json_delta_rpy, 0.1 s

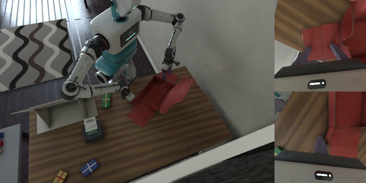R 322 -238 24, 8 21 -97, 98 -17 5, 0. L 429 144 16, 14 0 -99, 2 -100 0, 90. Base. Camera 652 -672 1042, -28 44 -85, 82 58 3

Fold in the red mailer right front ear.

{"right": {"position": {"x": 11.9, "y": -10.3, "z": -0.7}, "rotation": {"roll": -0.1, "pitch": 0.2, "yaw": -0.3}}}
